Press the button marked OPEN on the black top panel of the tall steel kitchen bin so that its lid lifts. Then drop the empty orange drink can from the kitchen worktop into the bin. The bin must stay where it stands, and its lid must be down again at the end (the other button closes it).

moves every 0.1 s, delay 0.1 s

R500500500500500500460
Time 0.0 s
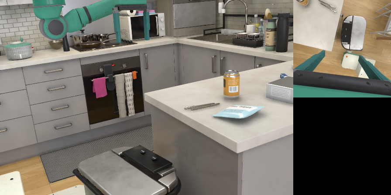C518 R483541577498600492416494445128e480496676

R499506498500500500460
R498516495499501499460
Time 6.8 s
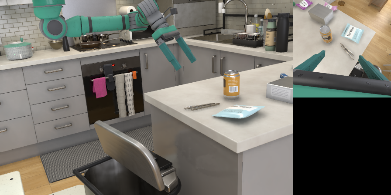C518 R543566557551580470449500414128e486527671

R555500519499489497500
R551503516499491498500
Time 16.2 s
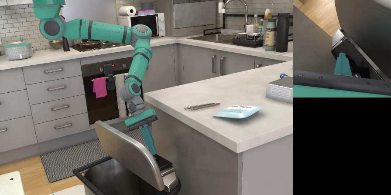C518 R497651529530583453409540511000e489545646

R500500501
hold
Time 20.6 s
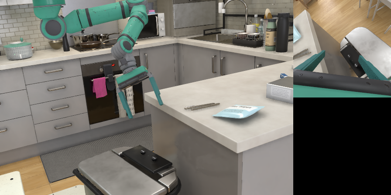C518 R492607538530583452409540511128e488507658

hold
hold
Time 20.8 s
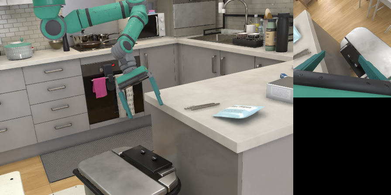C518 R492607538530583452409540511128e488507658

hold
hold
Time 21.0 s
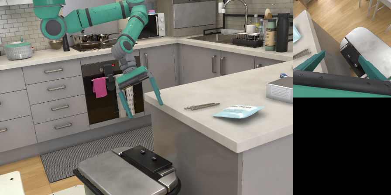C518 R492607538530583452409540511128e488507658

hold
hold
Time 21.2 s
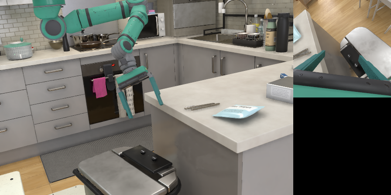C518 R492607538530583452409540511128e488507658

hold
hold
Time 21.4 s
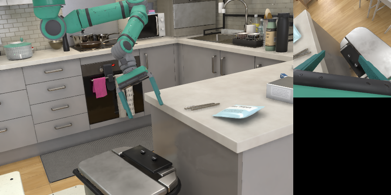C518 R492607538530583452409540511128e488507658

hold
hold
hold
R500500500
done
